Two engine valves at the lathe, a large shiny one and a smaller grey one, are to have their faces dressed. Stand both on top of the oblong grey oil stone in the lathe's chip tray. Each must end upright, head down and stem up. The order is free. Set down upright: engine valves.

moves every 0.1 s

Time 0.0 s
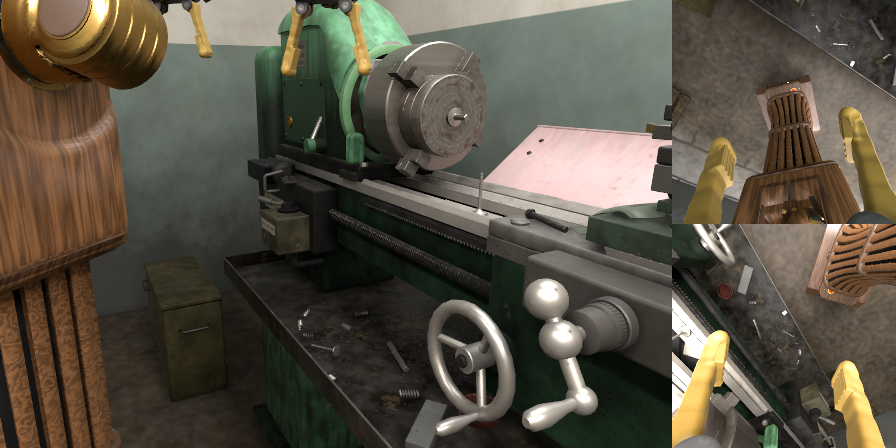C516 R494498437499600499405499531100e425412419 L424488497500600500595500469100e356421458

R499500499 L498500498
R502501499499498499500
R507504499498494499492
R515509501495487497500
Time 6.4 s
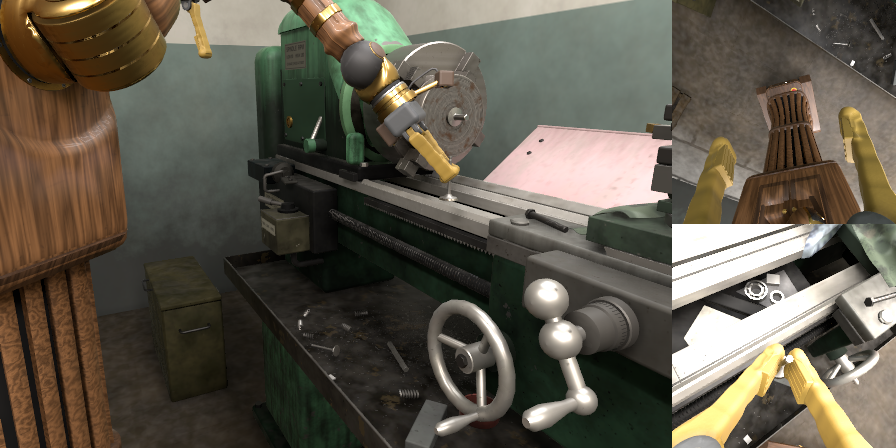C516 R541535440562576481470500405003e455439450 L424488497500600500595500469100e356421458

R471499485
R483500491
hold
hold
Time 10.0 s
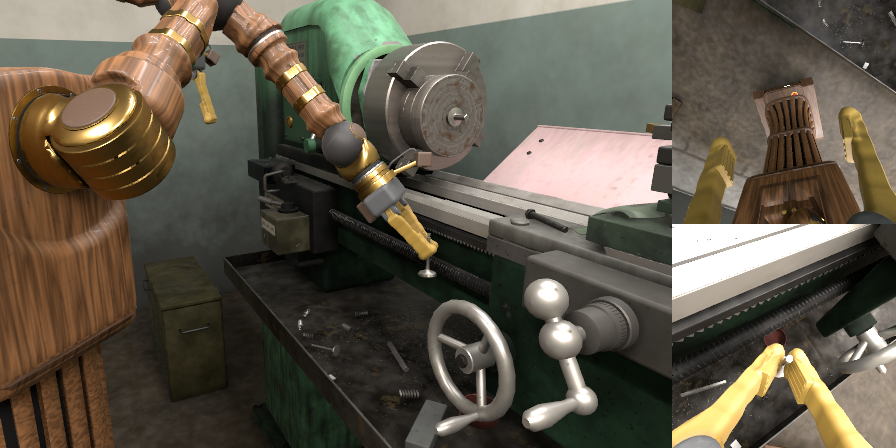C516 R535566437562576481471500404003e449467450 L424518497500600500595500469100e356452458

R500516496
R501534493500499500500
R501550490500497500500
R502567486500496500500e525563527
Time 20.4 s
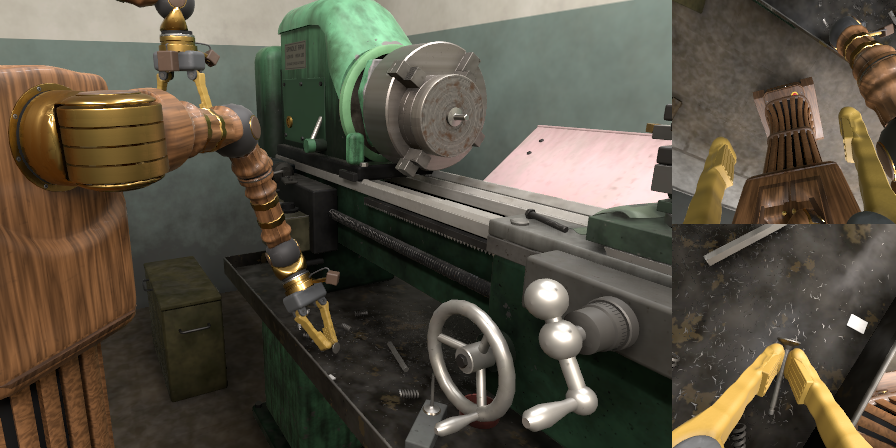C516 R494631482544584468437503422003e451518466 L424518497500600500595500469100e356451458

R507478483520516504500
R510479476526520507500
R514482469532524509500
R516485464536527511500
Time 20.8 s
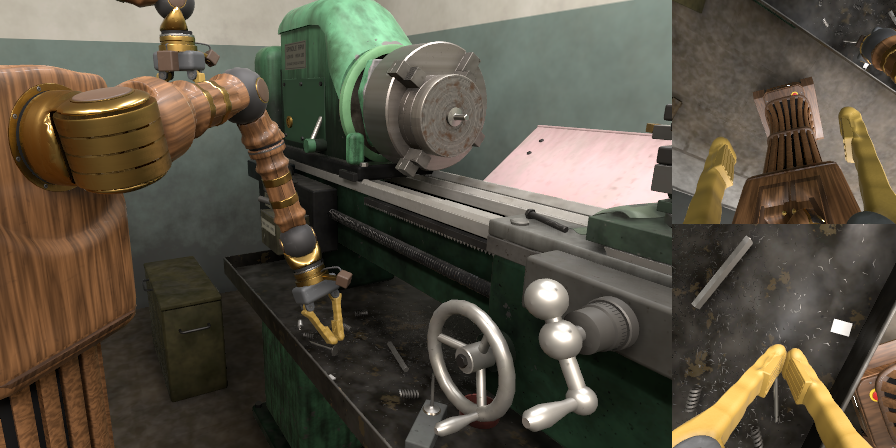C516 R498625475532594486421519442000e456503464 L424518497500600500595500469100e356451458

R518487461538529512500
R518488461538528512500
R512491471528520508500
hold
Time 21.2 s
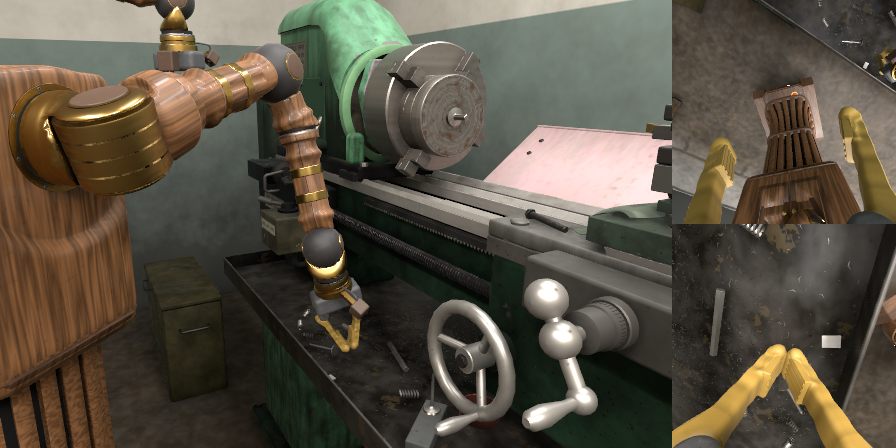C516 R504622463521596516406524476000e471495456 L424518497500600500595500469100e356451458

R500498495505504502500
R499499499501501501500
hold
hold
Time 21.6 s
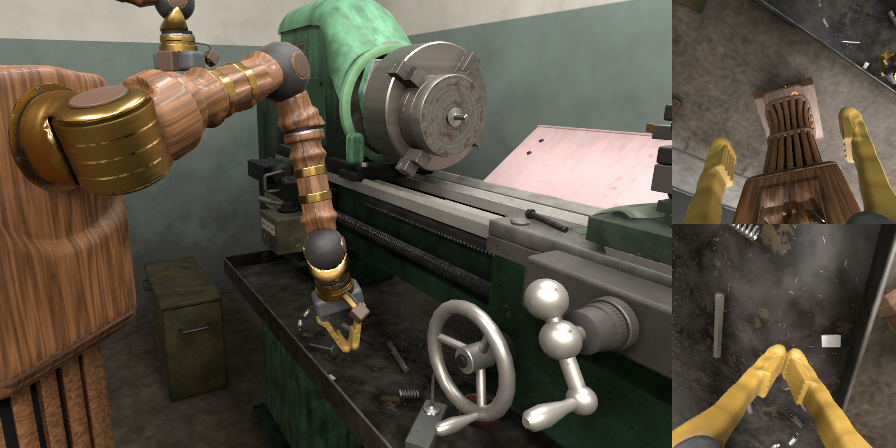C516 R504621463520596518405524478000e474494454 L424518497500600500595500469100e356451458

hold
R498500501497498499500 L498500498
R496501504494495498510
R493503510488491496508
R490505515482486495507
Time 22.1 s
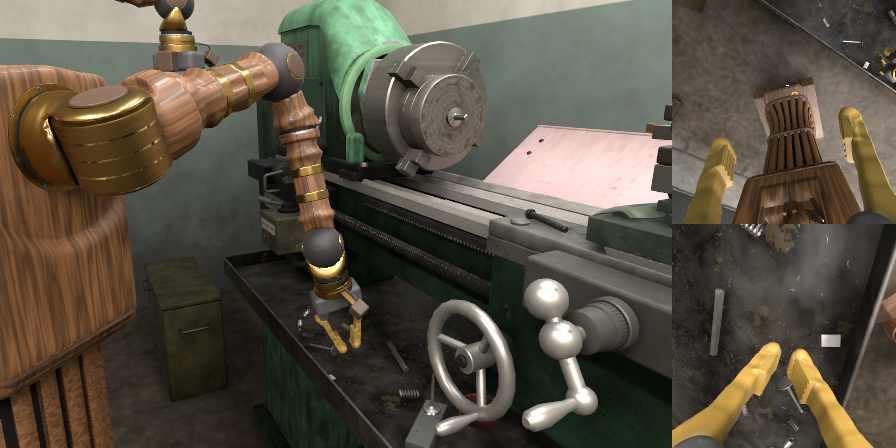C516 R503622464521597513407524473009e471495456 L423518497500600500595500469100e356451458

R487507522475481493500
R484509526470477492509
R483509529467475491500
R482509530467474491503
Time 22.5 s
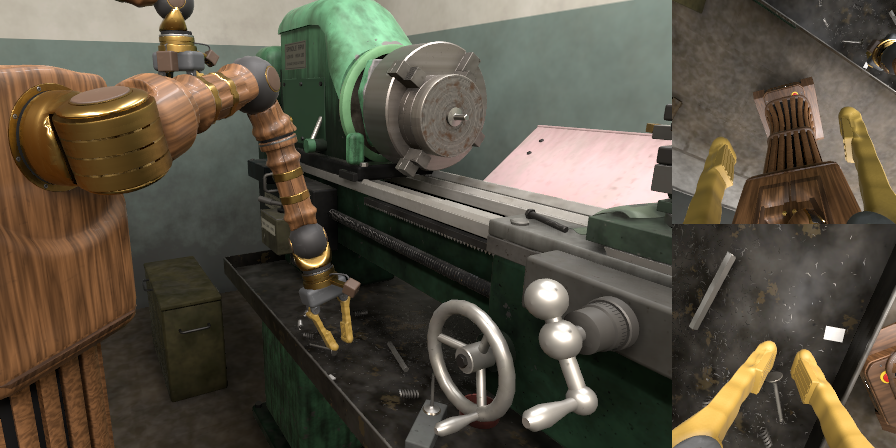C516 R499625473529595489419518445017e460500462 L423518497500600500595500469100e356451458

R484507527470476491500
R486505523474480492500
R489504516480485494500
R492502510486490496500
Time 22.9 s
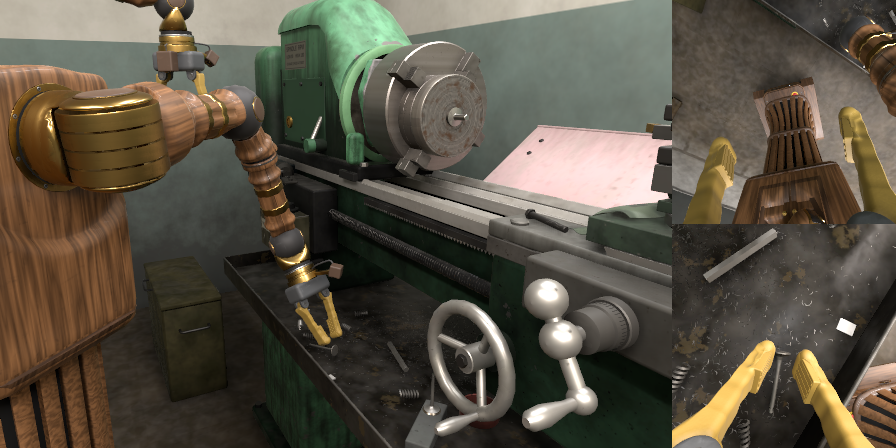C516 R494627481543585469436504423020e453512466 L423518497500600500595500469100e356451458

R496501504493494498500
R498500501497497499503
R499499499499499499503
hold
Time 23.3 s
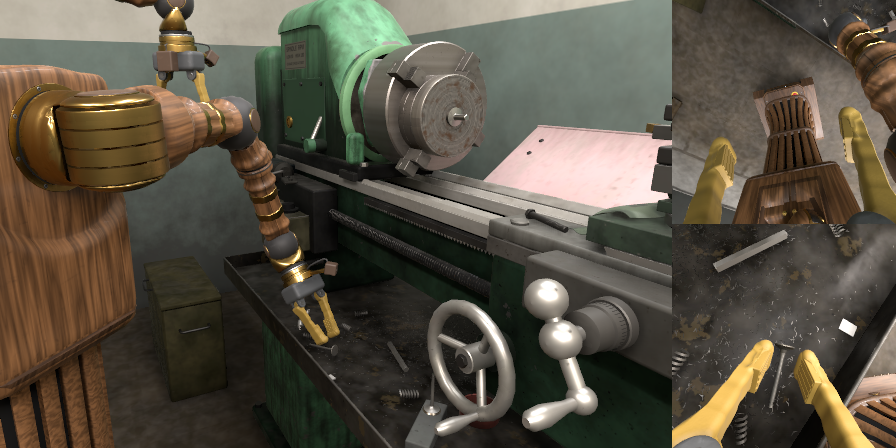C516 R493628483546582465440500420023e451515466 L423518497500600500595500469100e356451458

hold
R499499498501500500500
hold
hold
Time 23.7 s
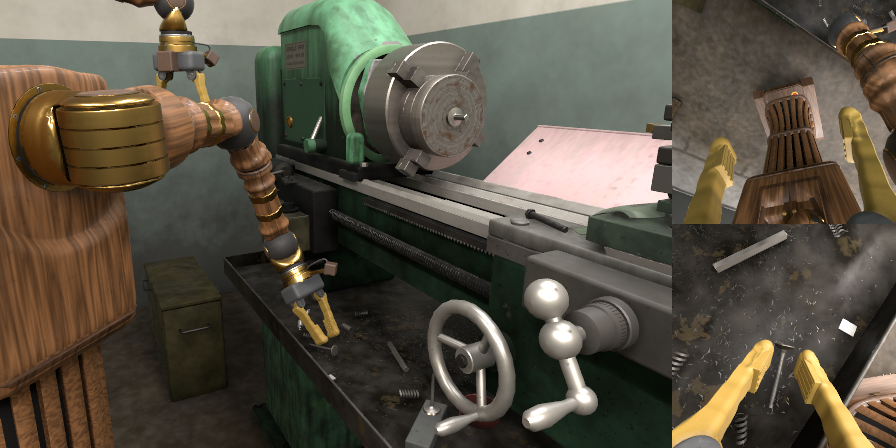C516 R493628483546582465440500420023e451515466 L423518497500600500595500469100e356451458

hold
R499499499500499500496
R499501499
R499504499500499500495
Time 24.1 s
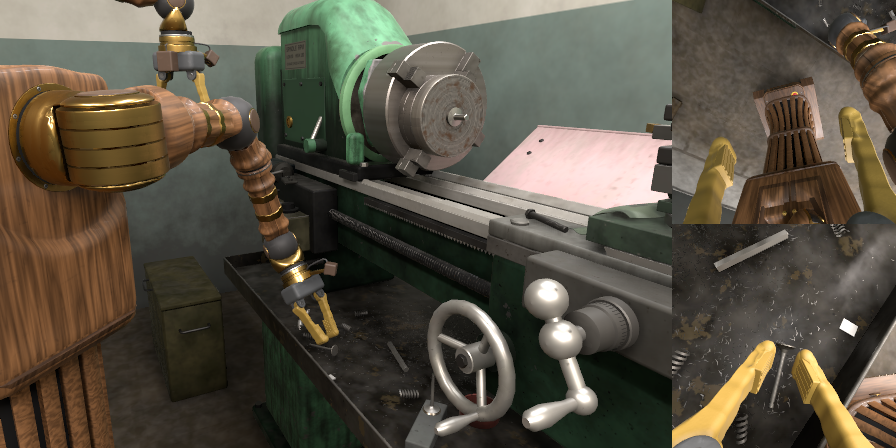C516 R493628483546582466441500420017e451515466 L423518497500600500595500469100e356451458

R499505499
R498506499500499500500
R498506499
R498506498
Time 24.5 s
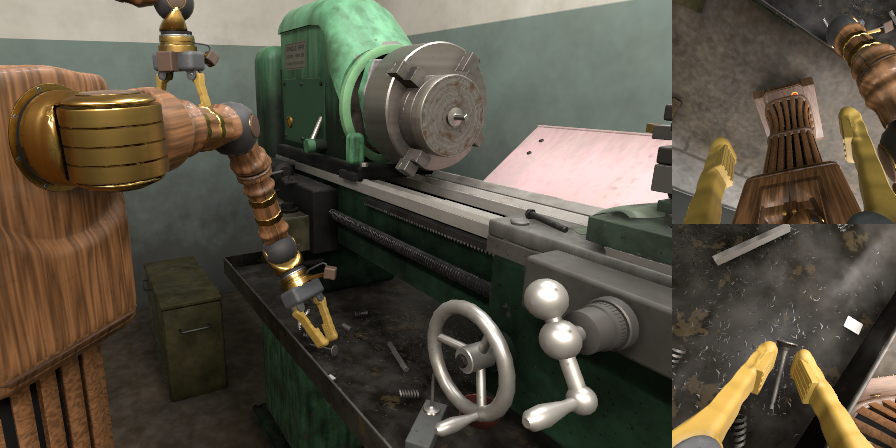C516 R493630483546582466441500419016e451517466 L423518497500600500595500469100e356451458

R499506498
R499506498501499500497
R499506499501499500497
R499506499
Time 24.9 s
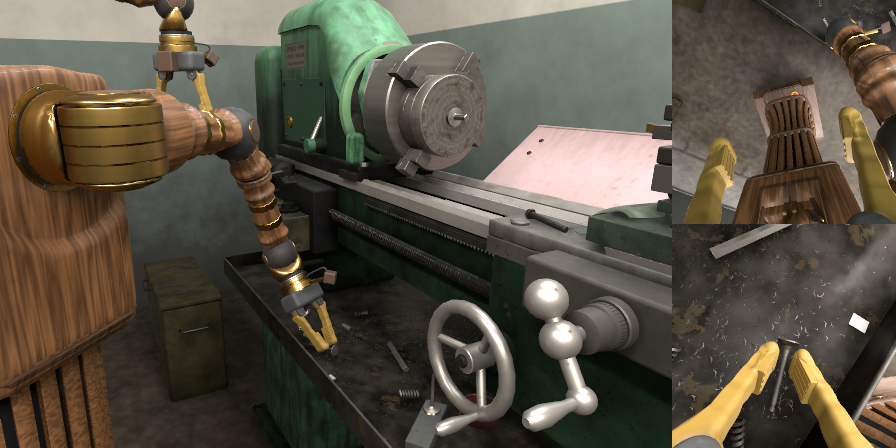C516 R493633483547582467442500419013e451520466 L423518497500600500595500469100e356451458

R499506498500500500500
R499506498
R499505498
R499498498 L499500498
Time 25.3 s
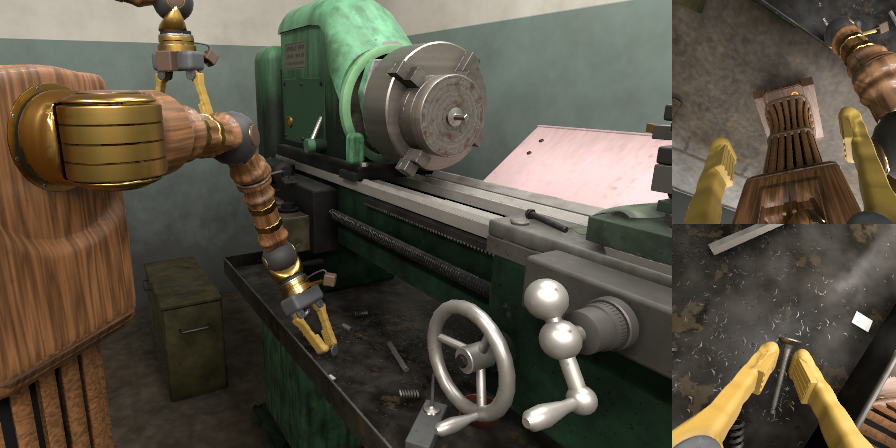C516 R493634483547582466442500419013e451521466 L423518497500600500595500469100e356451458

hold
hold
hold
hold
hold
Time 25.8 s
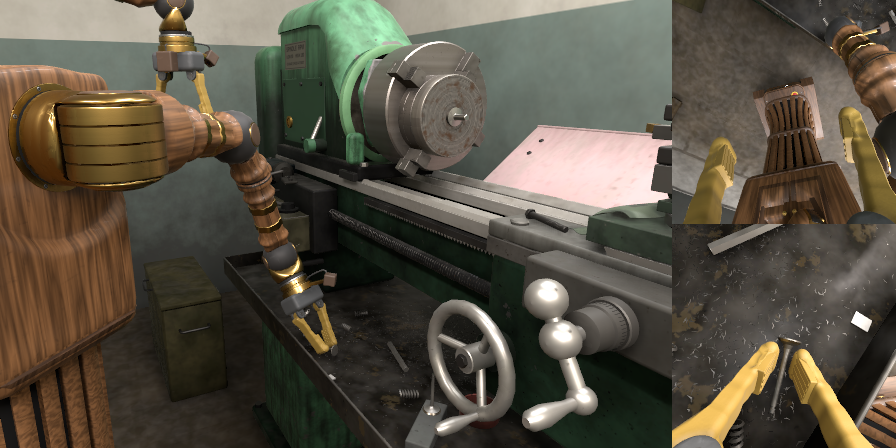C516 R493634483546582466442500419013e451521466 L423518497500600500595500469100e356451458

R499499498
R499500498500500500487
hold
hold
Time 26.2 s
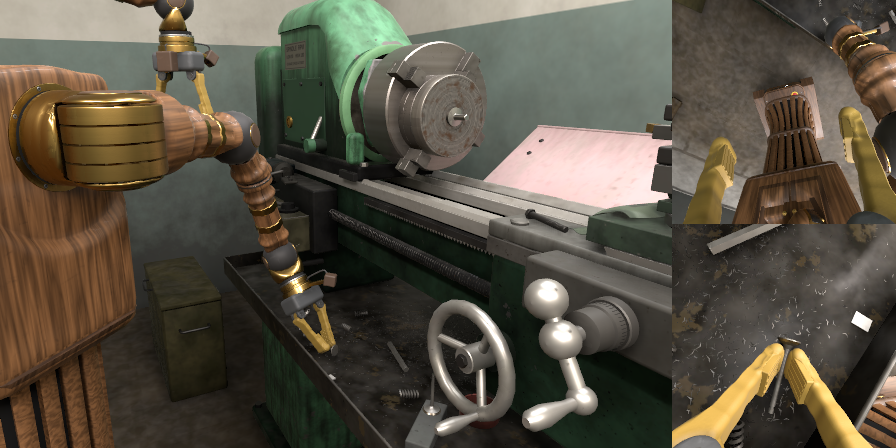C516 R493634483546582466441500419003e451521466 L423518497500600500595500469100e356451458

hold
hold
hold
R499495498502500500500
R500491498503502500500
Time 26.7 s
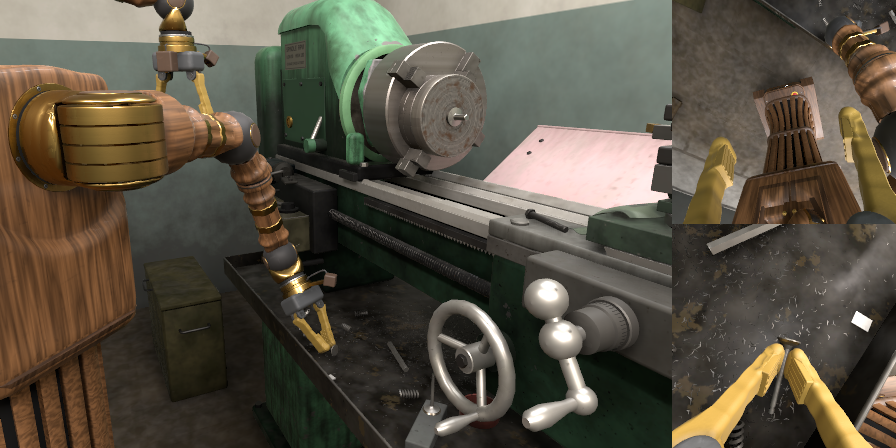C516 R493634483546582466441500419003e451521466 L423518497500600500595500469100e356451458

R502485494508505501500
R505481489513509503500
R509478479521514505500
R513477471527518507500
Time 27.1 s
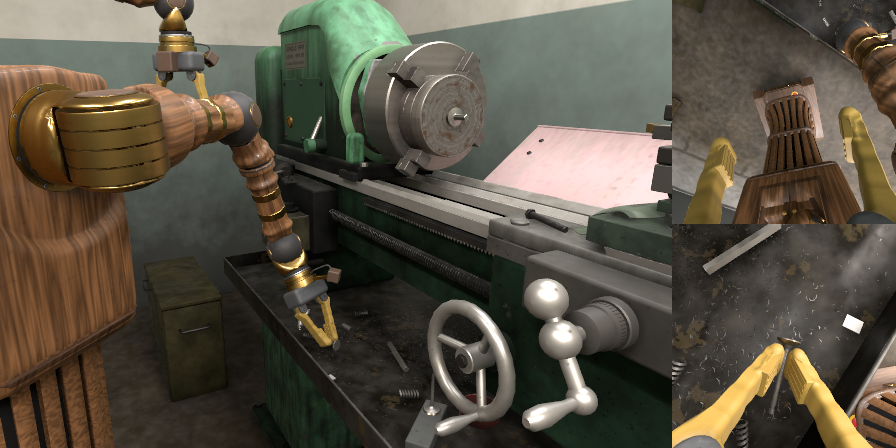C516 R494629481542587474435509425003e452511466 L423519497500600500595500469100e356451458

R517480461533522509500
R520483455537524511500
R522485452540526512500
R523486451541526512500
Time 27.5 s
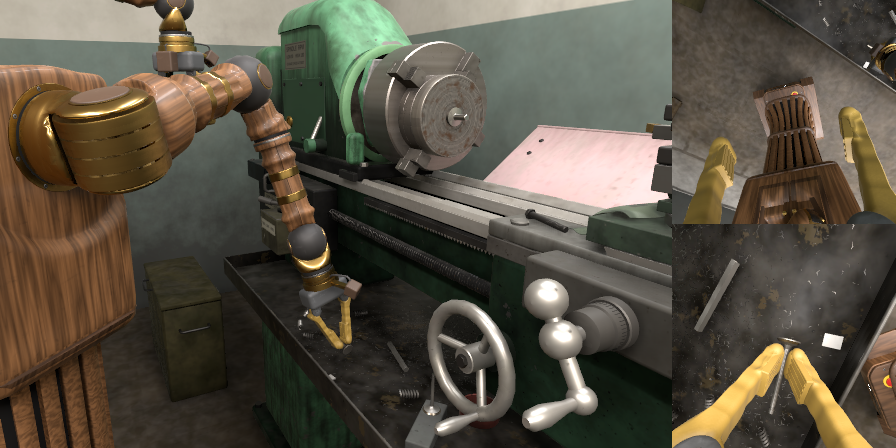C516 R501623467528596501416525452003e459498462 L423518497500600500595500469100e356451458

R524486450542527511500
R526488447541527510500
R529490444541529507500
R532493441540530504500
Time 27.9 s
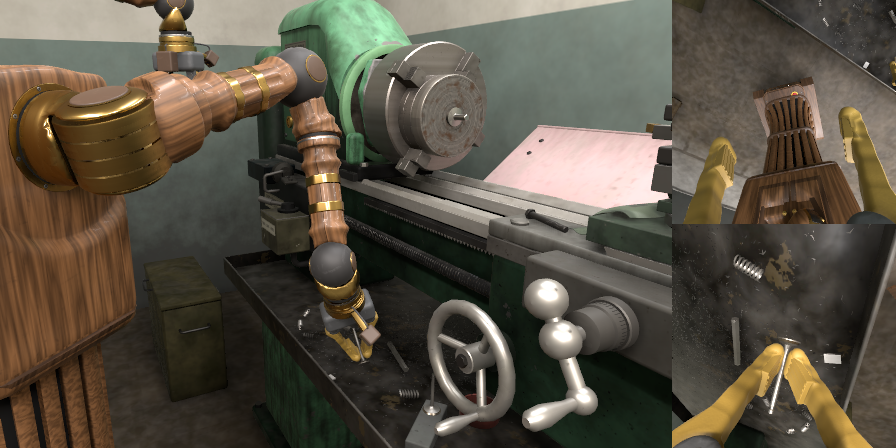C516 R509619453522592534405528488003e485497448 L423519497500600500595500469100e356451458

R534496437539532502500
R536499434538533500500e565544411
R536502435536533499500
R533504438534531499500
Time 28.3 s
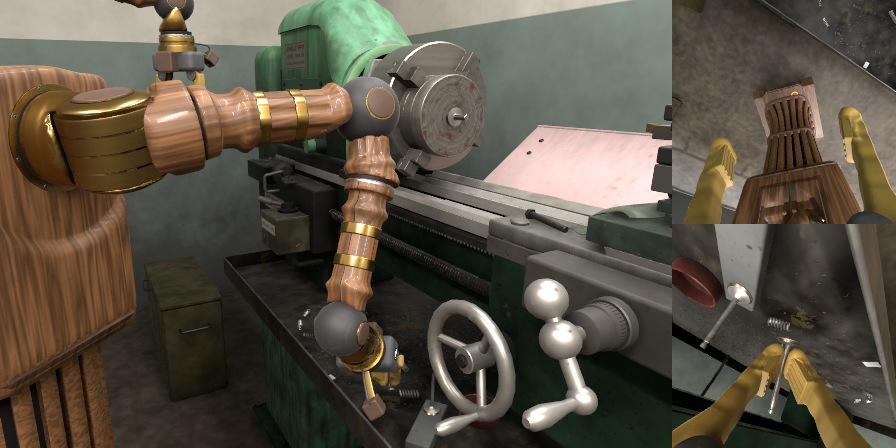C516 R520618433537571559408520534003e509511419 L423519497500600500595500469100e356451458

R528506448529527499500
R522508459523522499500
R514508473516515500500
R508507484510509500500
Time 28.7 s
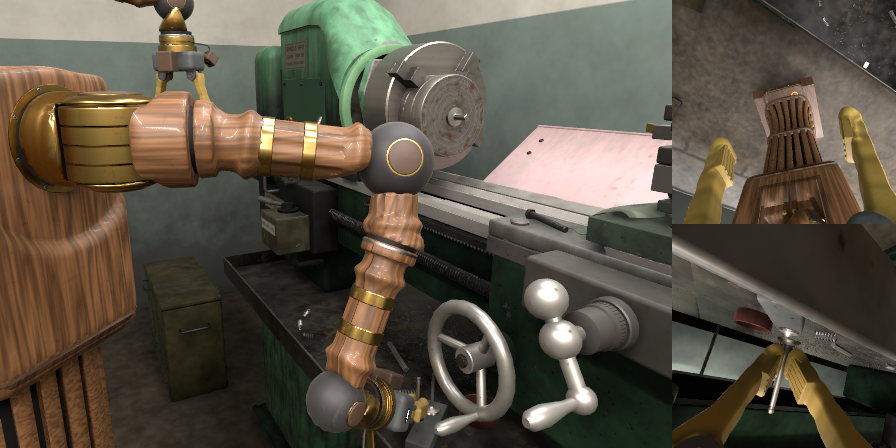C516 R530621416558549565425503566003e515523395 L423518497500600500595500469100e356451458

R503505493
hold
hold
hold
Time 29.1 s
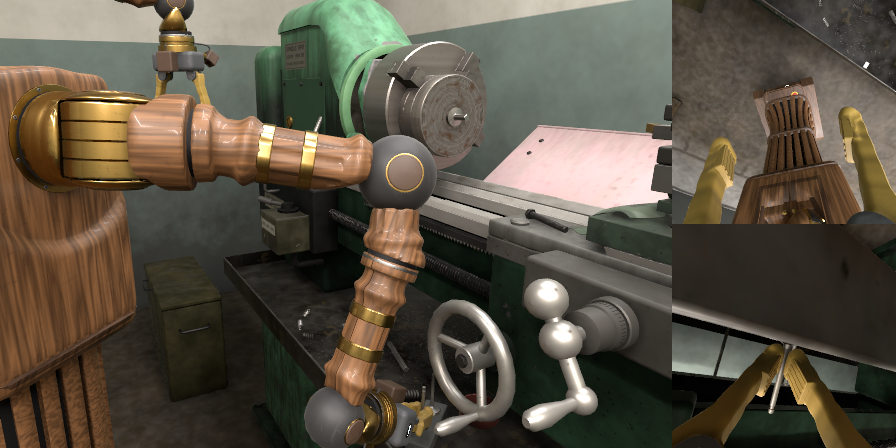C516 R531622414560546565427500568003e515526392 L423518497500600500595500469100e356451458

hold
hold
hold
R499500500
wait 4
R500502499
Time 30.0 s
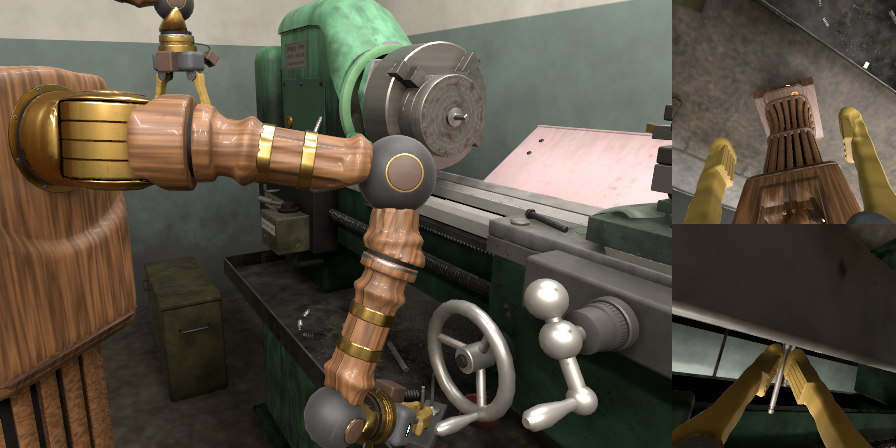C516 R530623414560547565427500568003e515526393 L423518497500600500595500469100e356451458

R500504499
R500506499
R500506498
R500506499
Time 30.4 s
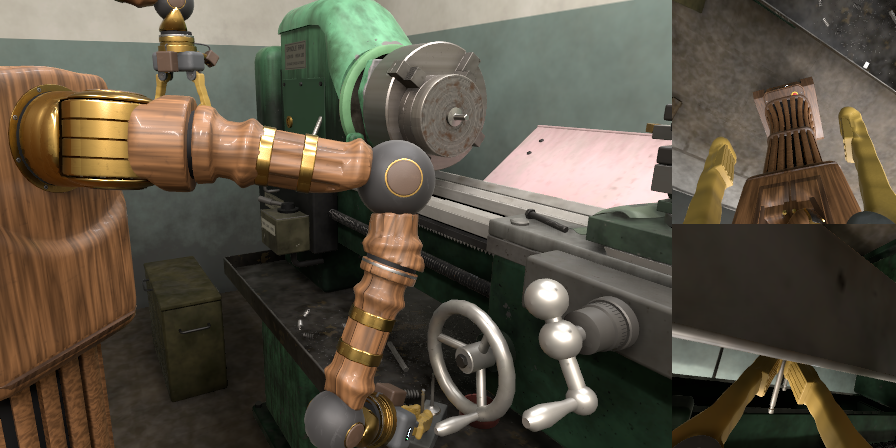C516 R531624414560546565427500568003e515528393 L423519497500600500595500469100e356451458

R500506499
R500506499
R500506499
R500499499 L499500498
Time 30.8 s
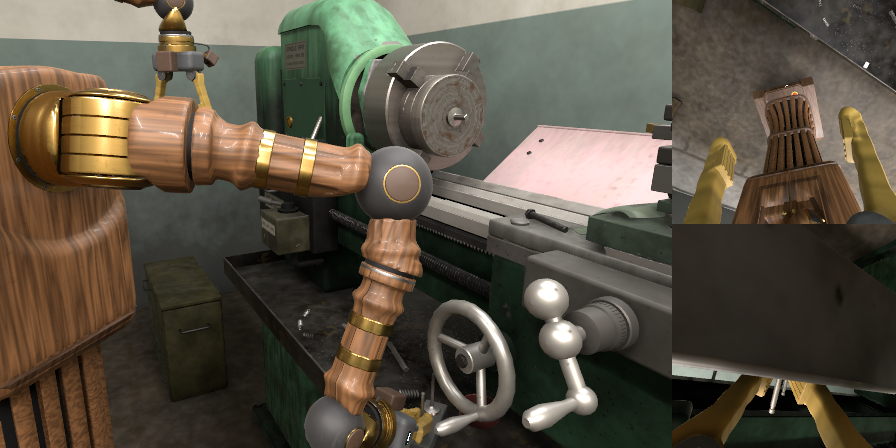C516 R531626414561546565427500568003e514530394 L423518497500600500595500469100e356451458

hold
hold
hold
hold
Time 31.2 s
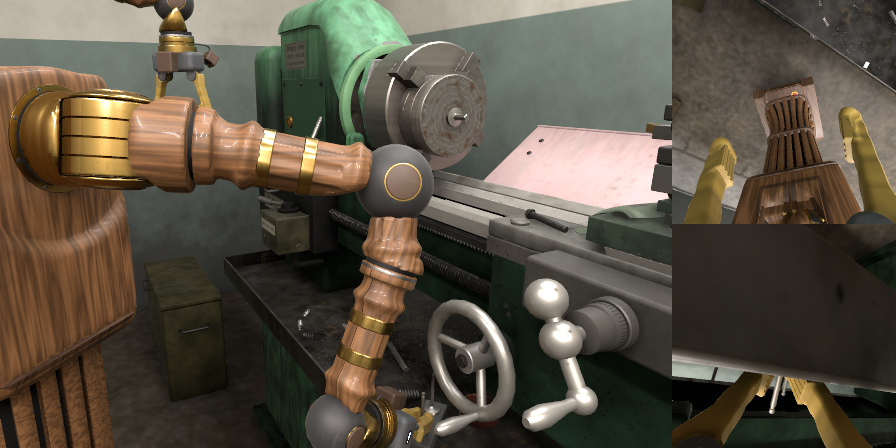C516 R531625414560547565427500568003e514529393 L423519497500600500595500469100e356451458

hold
R499500498501500500518
hold
hold
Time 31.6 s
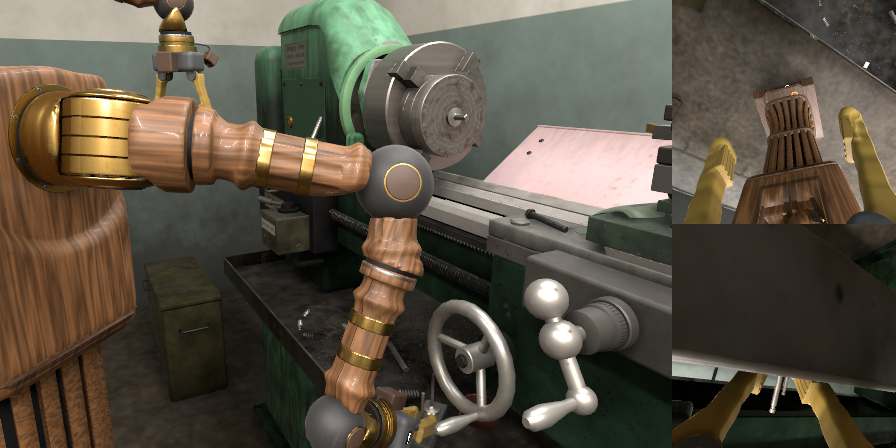C516 R531625414560546565427500568015e514529393 L423519497500600500595500469100e356451458

hold
R499499499
R497497496
R492493491
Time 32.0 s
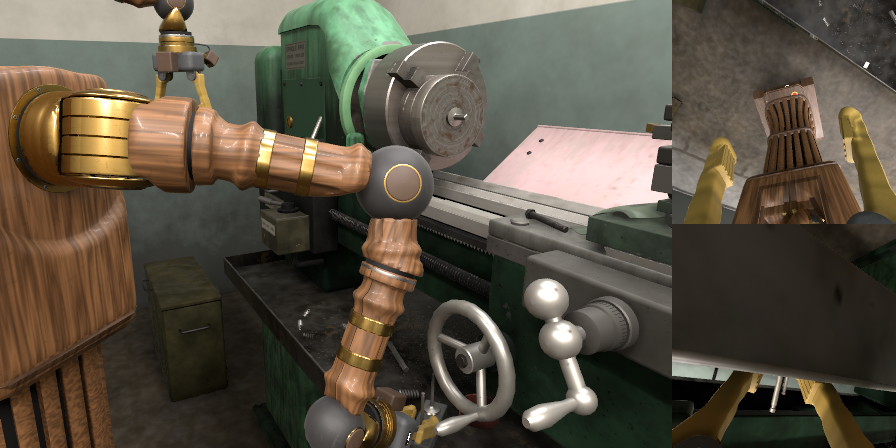C516 R530625414560546565427500568024e514529393 L423519497500600500595500469100e356451458

R485484483500500500503
R478474477500500500520
R473463471
R473458470500500499512
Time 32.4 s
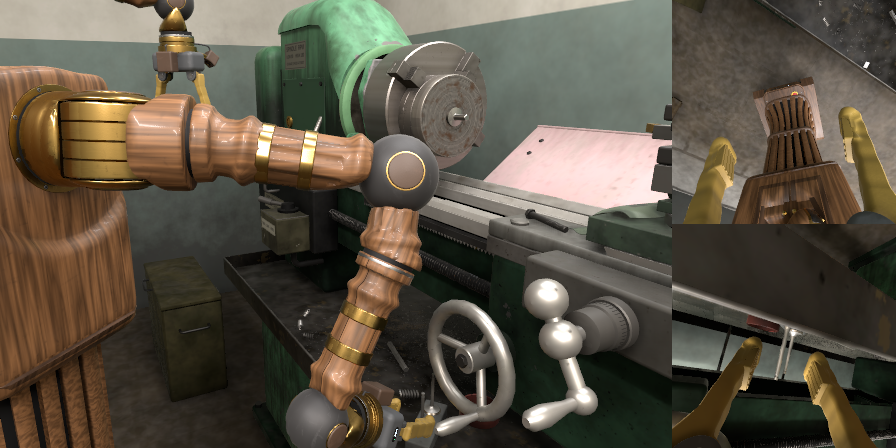C516 R526620409560547565427500568044e515525390 L423519497500600500595500469100e356451458

R477461475
R484470481
R491482490
hold
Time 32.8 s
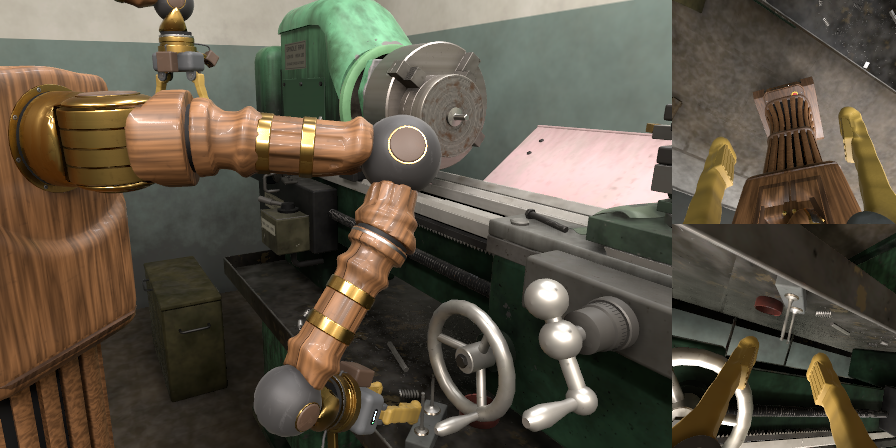C516 R518608401560547564427500568050e516520391 L423519497500600500595500469100e356451458

hold
hold
hold
hold
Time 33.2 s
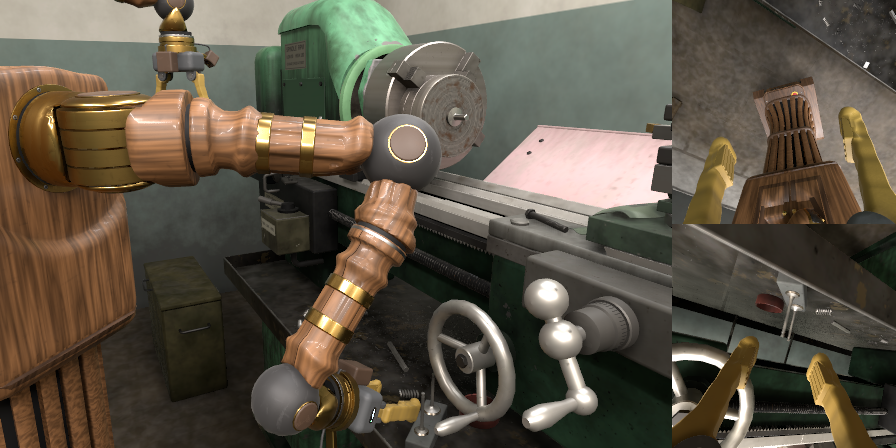C516 R518607401561546565427500568050e516520390 L423519497500600500595500469100e356451458

hold
hold
hold
hold
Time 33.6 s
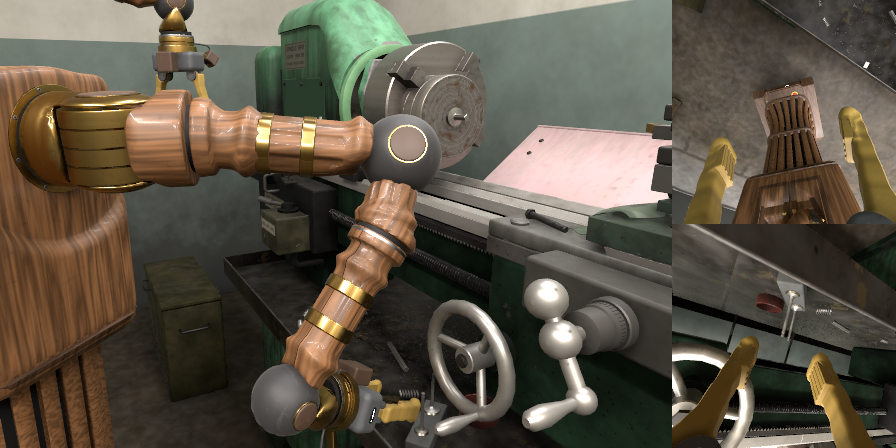C516 R518607401561546565427500568050e516520390 L423519497500600500595500469100e356451458

hold
hold
hold
hold
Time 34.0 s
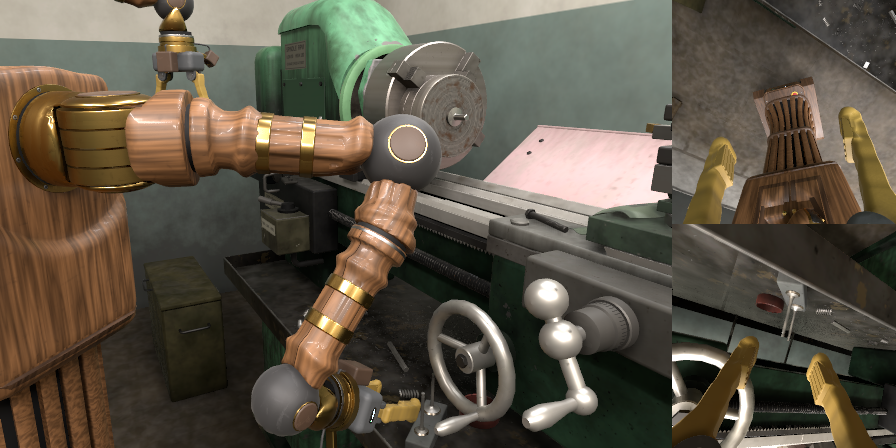C516 R518607401561546565427500568050e516520390 L423519497500600500595500469100e356451458

hold
hold
hold
hold
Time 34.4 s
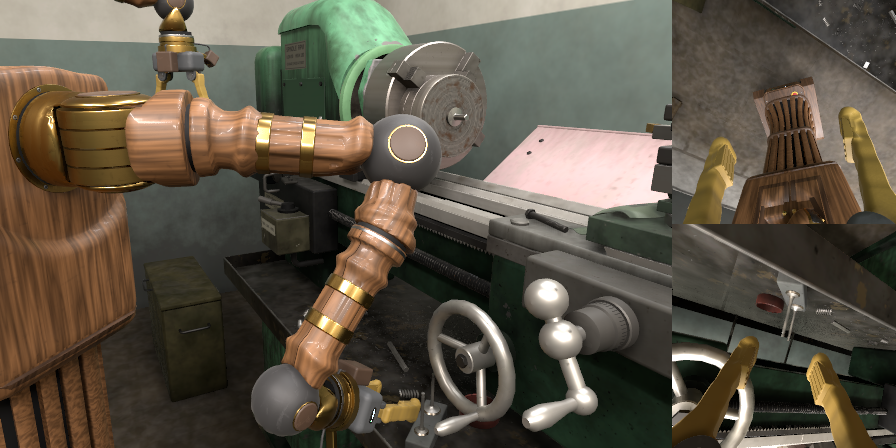C516 R518607401561546565427500568050e516520390 L423519497500600500595500469100e356451458

done
